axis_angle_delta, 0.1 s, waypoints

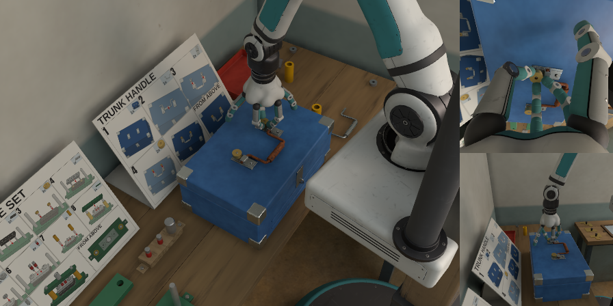R 472 -24 181, 0 0 -100, -81 59 0, 19, tips 0 -17 146, 89 -29 145, 11 14 146, -10 14 146, -90 -29 145. Base. Camera -197 744 1213, 48 -45 -75, -73 -68 -5

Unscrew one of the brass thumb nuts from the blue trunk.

position: 0.0 0.0 -0.1; rotation: 0.00 0.01 1.00 18.4; gripper: 0.5; thumb: 0.0 0.5 -0.3; index: 0.1 0.0 0.0; middle: -0.4 -0.5 -0.3; ring: 0.6 -0.5 -0.3; little: 0.0 0.0 0.0
base: 0.0 0.0 0.0
